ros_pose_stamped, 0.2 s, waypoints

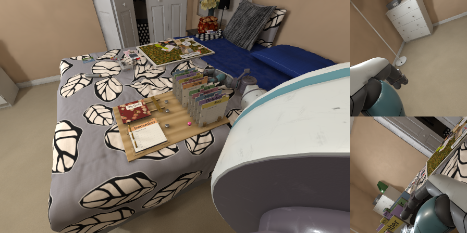R 455 -834 816, 65 76 -1, 76 -65 0, 10, tips 21 43 153, 34 73 155, 9 73 154. L 789 339 1074, 0 0 -100, -100 0 0, 119, tips 22 14 152, 30 -130 154, 6 -130 154. Base. Head -60 45. Camera 202 -70 1297, 35 -61 -71, -87 -50 0
right_pose: {position: {x: 0.4547, y: -0.8336, z: 0.8160}, orientation: {x: -0.643, y: -0.299, z: -0.639, w: 0.296}}
right_gripper: {position: 0.0097}
right_thumb: {thumb_x: 0.0212, thumb_y: 0.0429, thumb_z: 0.1531}
right_index: {index_x: 0.0340, index_y: 0.0729, index_z: 0.1546}
right_middle: {middle_x: 0.0093, middle_y: 0.0731, middle_z: 0.1542}
left_pose: {position: {x: 0.7886, y: 0.3385, z: 1.0740}, orientation: {x: 0.707, y: -0.707, z: 0.000, w: 0.000}}
left_gripper: {position: 0.1190}
left_thumb: {thumb_x: 0.0215, thumb_y: 0.0137, thumb_z: 0.1519}
left_index: {index_x: 0.0299, index_y: -0.1296, index_z: 0.1536}
left_middle: {middle_x: 0.0058, middle_y: -0.1301, middle_z: 0.1545}
base: {forward: 0.0000, left: 0.0000, turn_left: 0.000}
head: {pan: -1.048, tilt: 0.784}

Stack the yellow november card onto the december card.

right_pose: {position: {x: 0.4571, y: -0.8298, z: 0.8160}, orientation: {x: -0.643, y: -0.299, z: -0.640, w: 0.297}}
right_gripper: {position: 0.0004}
right_thumb: {thumb_x: 0.0212, thumb_y: 0.0476, thumb_z: 0.1531}
right_index: {index_x: 0.0340, index_y: 0.0681, index_z: 0.1546}
right_middle: {middle_x: 0.0093, middle_y: 0.0684, middle_z: 0.1543}
left_pose: {position: {x: 0.7885, y: 0.3383, z: 1.0742}, orientation: {x: 0.707, y: -0.707, z: 0.000, w: 0.000}}
base: {forward: -0.0002, left: -0.0001, turn_left: 0.000}
head: {pan: -1.046, tilt: 0.785}
